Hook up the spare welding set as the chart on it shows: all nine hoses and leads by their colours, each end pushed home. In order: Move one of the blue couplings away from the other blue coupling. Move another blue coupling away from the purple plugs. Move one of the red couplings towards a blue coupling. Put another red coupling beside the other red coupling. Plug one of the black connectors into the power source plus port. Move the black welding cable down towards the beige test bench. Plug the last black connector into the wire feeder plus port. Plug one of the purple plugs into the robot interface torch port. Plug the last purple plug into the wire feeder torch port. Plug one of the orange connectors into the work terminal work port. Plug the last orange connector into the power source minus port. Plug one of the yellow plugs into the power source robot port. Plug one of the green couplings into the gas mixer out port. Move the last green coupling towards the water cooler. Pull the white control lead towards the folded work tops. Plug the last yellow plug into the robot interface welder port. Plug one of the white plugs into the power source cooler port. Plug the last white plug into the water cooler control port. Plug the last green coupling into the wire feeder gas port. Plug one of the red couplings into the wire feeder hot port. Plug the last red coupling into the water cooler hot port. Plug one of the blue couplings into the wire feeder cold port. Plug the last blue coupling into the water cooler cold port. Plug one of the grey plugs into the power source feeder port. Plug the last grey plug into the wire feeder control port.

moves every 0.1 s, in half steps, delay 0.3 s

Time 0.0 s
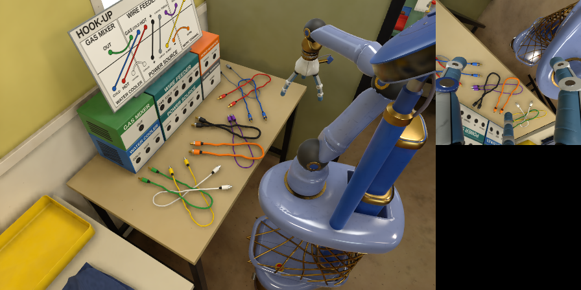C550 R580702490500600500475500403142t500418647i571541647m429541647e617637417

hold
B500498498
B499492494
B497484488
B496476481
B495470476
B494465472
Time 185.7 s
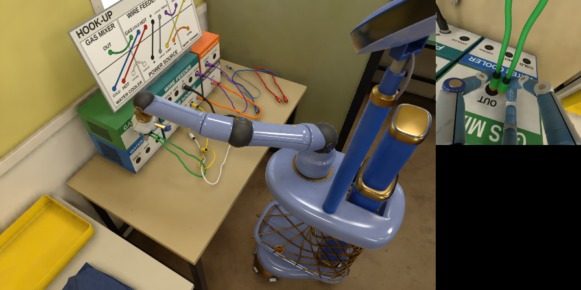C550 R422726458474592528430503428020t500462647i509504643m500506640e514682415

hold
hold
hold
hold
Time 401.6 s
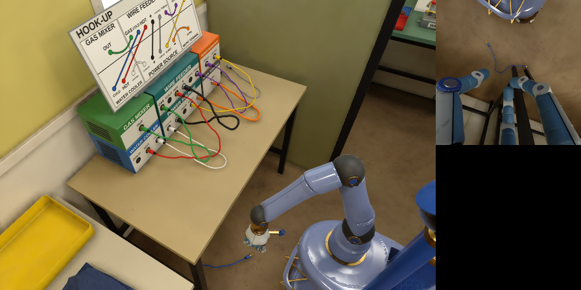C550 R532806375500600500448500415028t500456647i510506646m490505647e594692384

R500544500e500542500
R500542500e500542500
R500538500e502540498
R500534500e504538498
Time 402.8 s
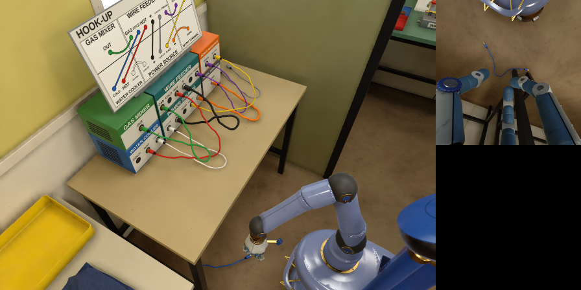C550 R532828375500600500448500415028t500456647i510506646m490505647e595715383

R500514500e498514500
R500526500e500528500
R500536500e500538500
R500546500e496542502
R500554500e492544501
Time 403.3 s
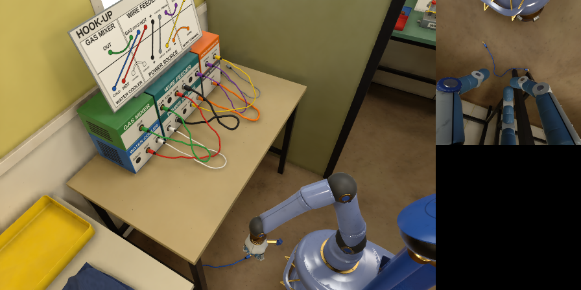C550 R532829375500600500448500415028t500456647i510506646m490505647e595716383

R500548500e496542502
R500540500e500540500
R500538500e500540500
R500538500e502540500
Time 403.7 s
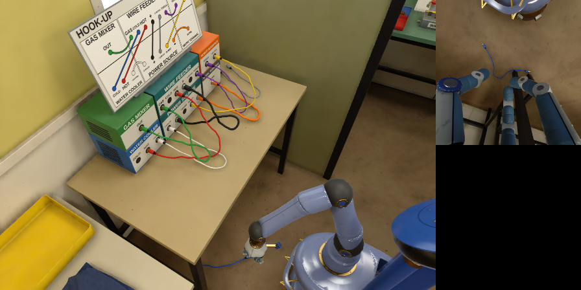C550 R532839375500600500448500415028t500456647i510506646m490505647e594725384

R500540502e502540500
R500540500e502540500
R500542500e500542500
R500540500e502542500
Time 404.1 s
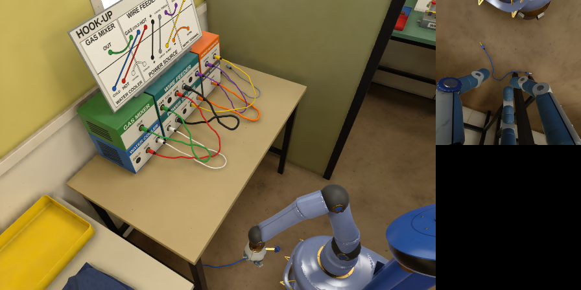C550 R532848375500600500448500415028t500456647i510506646m490505647e594734384

R500542500e500542500
R500542500e500542500
R500542500e500542500
R500536500e504540498
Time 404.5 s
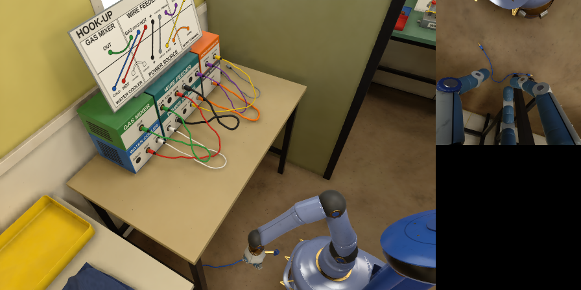C550 R532856375500600500448500415028t500456647i510506646m490505647e594743384

R500526500e508536497
R502514500e506522497
hold
hold
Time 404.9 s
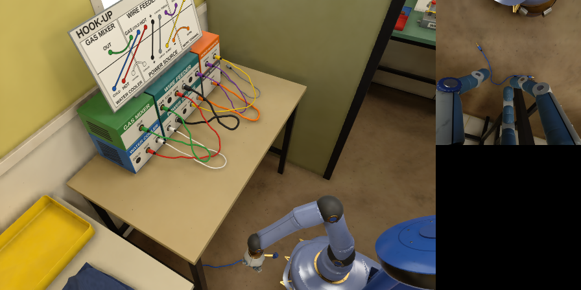C550 R532865375500600500448500415028t500456647i510506646m490505647e594752384

hold
hold
R501514514502518504500
R503532528505538507500
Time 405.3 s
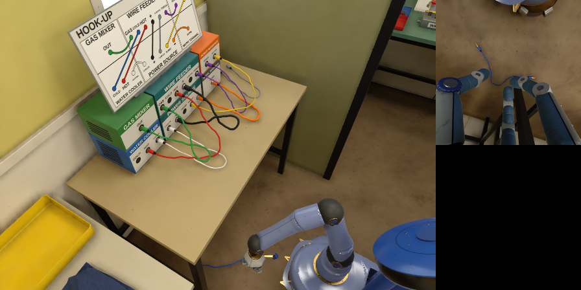C550 R532868375500600500448500415028t500456647i510506646m490505647e595755383

R508550541511556509500
R509560553515570512500
R508566557517576512500
R508568559519580510500
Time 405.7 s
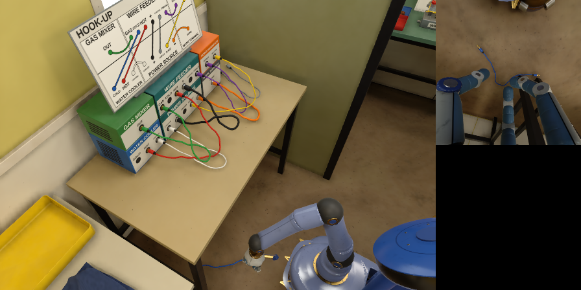C550 R532871378498600502436500423028t500456647i510506646m490505647e594755383

R508568559521580508500
R508568559522580504500
R508568561522580500500
R506568561522580498500
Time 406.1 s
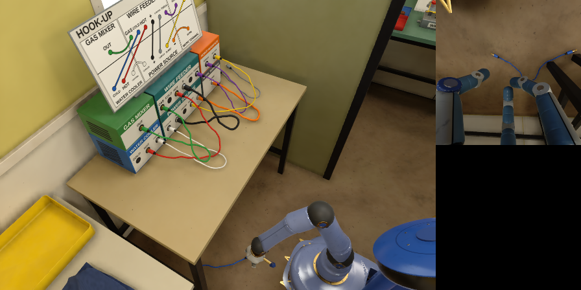C550 R534883389495599514408501461028t500456647i510506646m490505647e586758382

R504568561523580494500
R504570563521580492500
R504574563517578490500
R502578559513572487500
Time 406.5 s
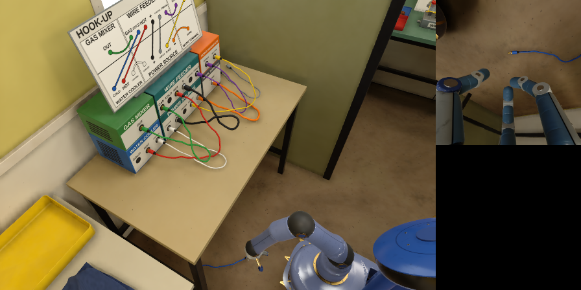C550 R536898402507595529402501521028t500456647i510506646m490505647e568769377

R497580548511556489500
R494582540507540493500
R489582529504526496500
R486582521502514498500
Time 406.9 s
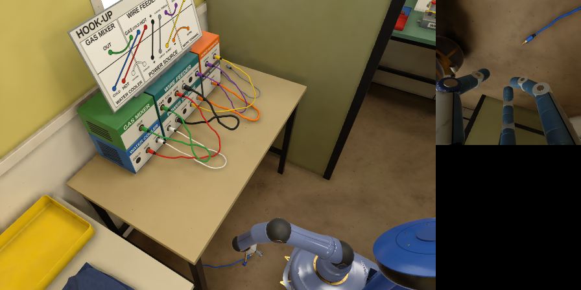C550 R537916417536589529436501577028t500456647i510506646m490505647e551790381

R484580514500506500500
R483582512
R481582510
R483582510
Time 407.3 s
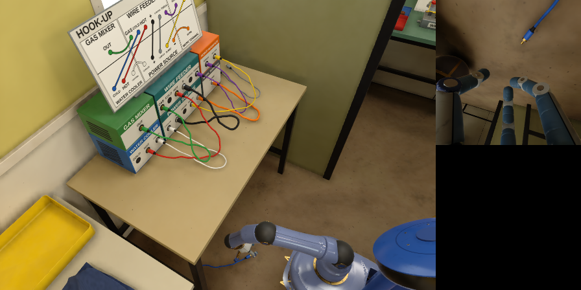C550 R536931424546586523454500589028t500456647i510506646m490505647e543811388

R485574509
R487560507
R492532503
R496510502
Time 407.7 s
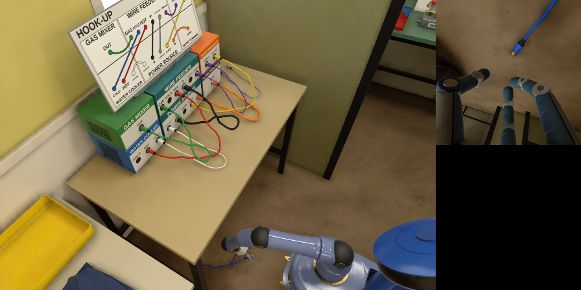C550 R532952427547585522456501590028t500456647i510506646m490505647e540829391

hold
hold
hold
hold
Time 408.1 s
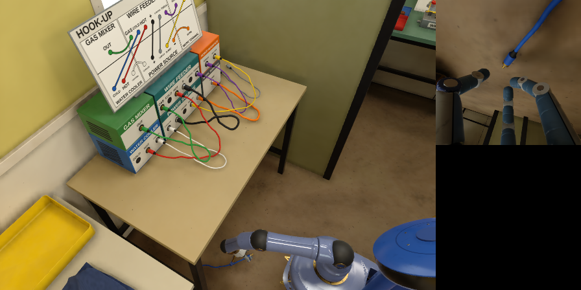C550 R530960428547586522456501590028t500456647i510506646m490505647e540838392

hold
R498500498
hold
hold
hold
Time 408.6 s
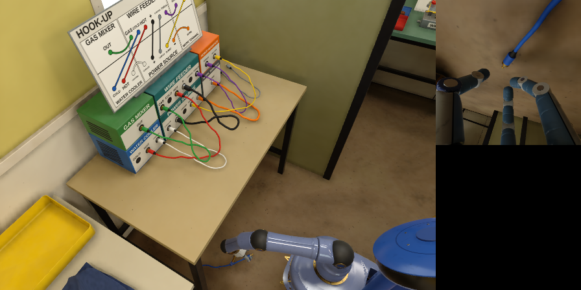C550 R530960428546586523455500590028t500456647i510506646m490505647e540838392

R500518500
R500538500502500500500
R500548500502502500500
R498548500
R500544500
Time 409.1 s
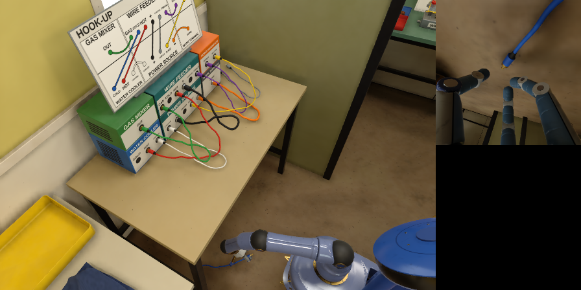C550 R530960427546586523455500589028t500456647i510506646m490505647e540840392

R500536500
R500520502
hold
Ri503501502
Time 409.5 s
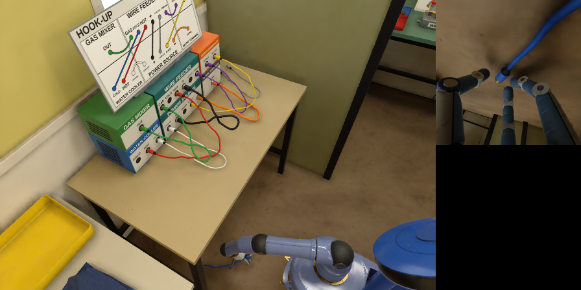C550 R530972427547585523456500590028t500456647i510506646m490505647e542851392

Ri506502503
Rt500511500i503501503m504498499
Rt500513504i501500502
Rt500516502i497498500m504498499
Rt500518499i495497498
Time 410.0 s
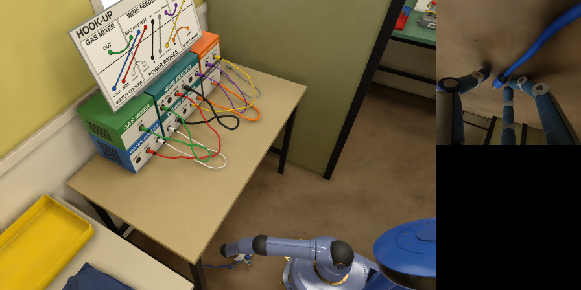C550 R529974428546586523456500590026t500456647i508505646m490505647e543854393

Rt500523495i494496497
Rt500524493i497498498
Rt500523494i497496498
Rt500523492i496492496m504495497
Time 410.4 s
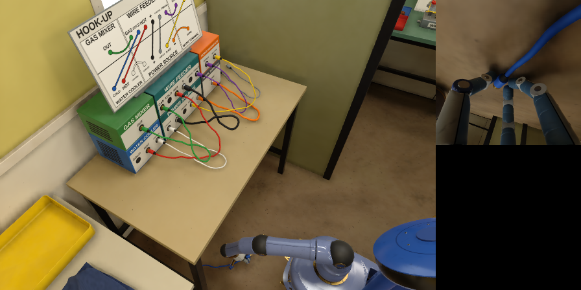C550 R529974427546586523456500590013t500471649i507504646m493504646e543854393

Rt500524490i496487494m505490495
Rt500524490i495482492m507486493
Ri493479490m508481491
Ri491478488m509478489
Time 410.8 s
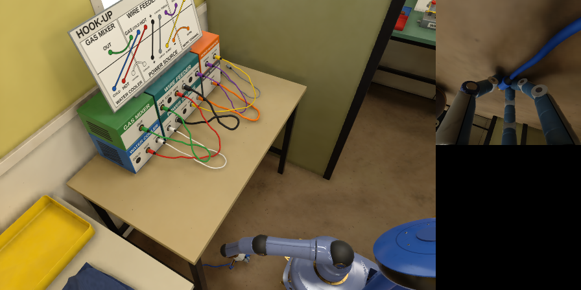C550 R530974427547586523456500590011t500481649i506509647m493508647e543854393

Ri490477487m510477487
R502500500t500515494i495494497m505494497
R506476497t500527486i481487486m520486485
R509446495t500539475i469480471m531479470
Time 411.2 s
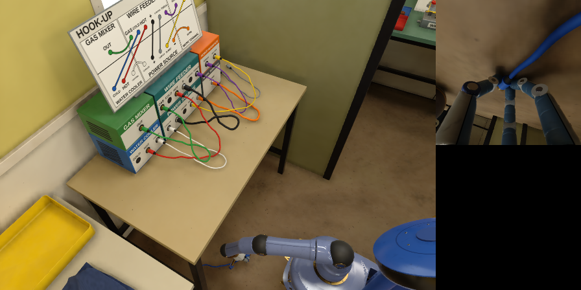C550 R529974428547586523456500590010t500480650i507507646m494507647e543854393

R509430493t500541472i466475464m534475463
R509434493t500539474
R504460496t500538475
R502486500
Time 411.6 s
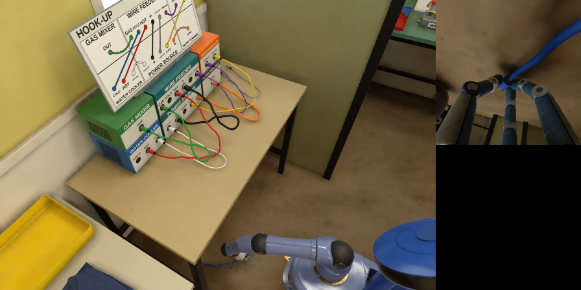C550 R530968427546586523456499590010t500482649i506509646m495509647e541846392

hold
hold
R503478486500490500500
R507452473498478502500
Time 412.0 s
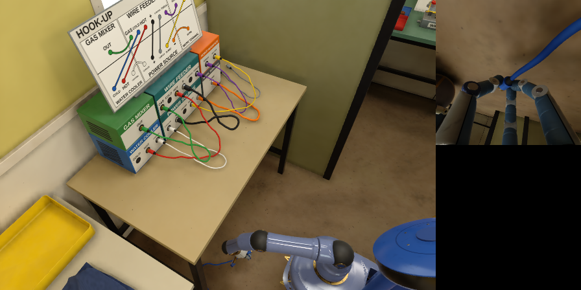C550 R532959426546586523456499590009t500483649i505509646m495509646e540836390

R508432465498470504500e500410460
R510424459498466504500e507404454
R511420457498462504500
R512420457496462502500
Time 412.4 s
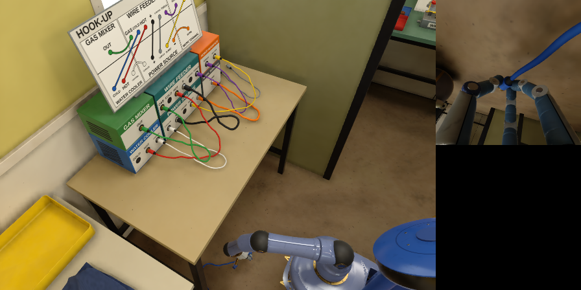C550 R532953423542586527447500585009t500483649i505509646m495509646e539829387

R512420457496462500500i468473464
R513420455496464500500
R511418455496464502500
R508420459496462502500
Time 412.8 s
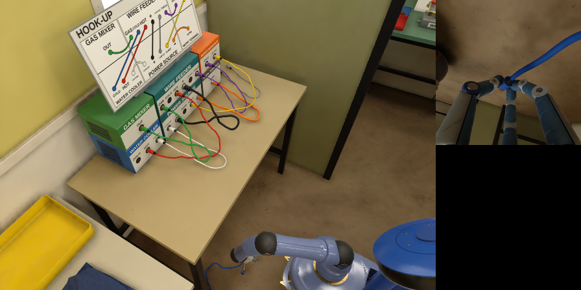C550 R535935413530588535425499566009t500483649i505509646m495509646e542808376

R508420461498462500500
R504418462498462498500
R498410462500456498500
R496404461500452500500
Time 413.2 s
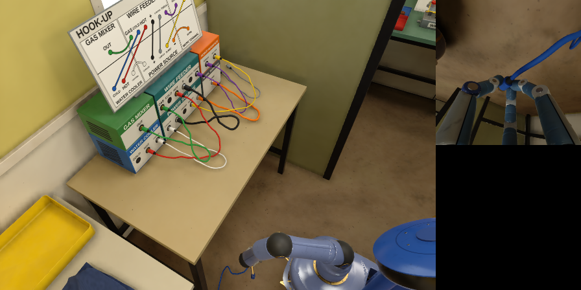C550 R536920405519590539411499545009t500483649i505509646m495509646e552788366

R492398463502450500500
R486396464504448498500
R481394466504446498500
R481394468504446500500t500537475i468472463m533475464
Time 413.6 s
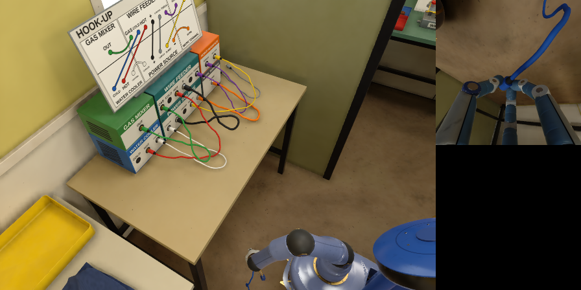C550 R536897396503590543400499508009t500483649i505509646m495509646e568771361

R481394468504446500500
R481394468504444500500
R481394468504446500500
R481392470504446502500
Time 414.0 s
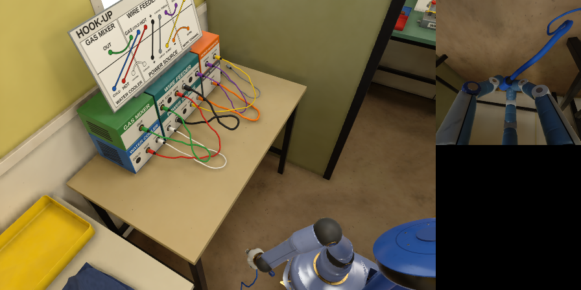C550 R531874388484589543406499467009t500482649i506509646m495509646e590757365

R483392472504448502500
R485390474506450505500
R484388478505454507500
R486386482505456507500
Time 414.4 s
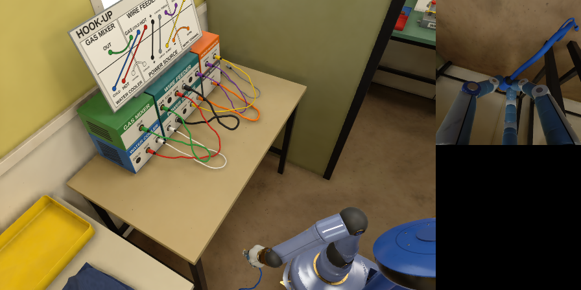C550 R527851381466587536427500432009t500482649i506509646m496509646e611750371

R487386487505460507500
R487384491503462508500
R487384493503462510500
R489384491503462510500
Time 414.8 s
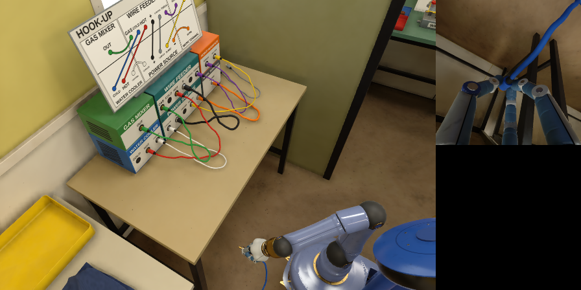C550 R523826376452584525455500411009t500482649i506509646m496509646e628750377

R489384491503466510500e517506528
R489384493503468512500
R491392493501474512500
R494400495501482512500t500537476i468471463
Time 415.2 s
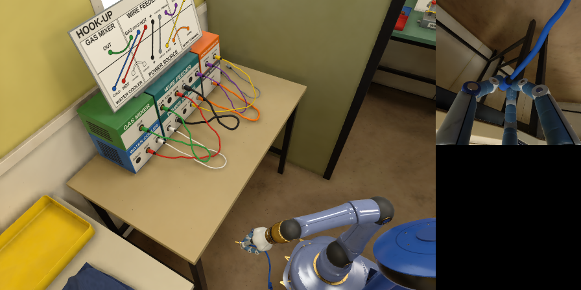C550 R520800374440580511481500402009t500482649i506509646m496509646e637751382

R494406495501486512500
R497406494499490514500
R497406494499492514500
R496408496501494514500
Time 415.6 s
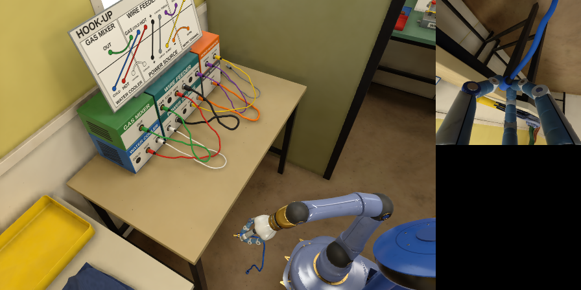C550 R519777372433574501499500400009t500482649i506509646m496509646e638752386

R496420498501496512500
R498436496499496510500
R498464498
hold
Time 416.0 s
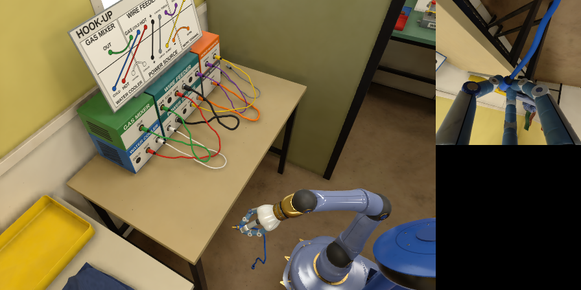C550 R518756371426567497505500400009t500482649i506508646m496509646e636751386

R500498500
hold
hold
hold
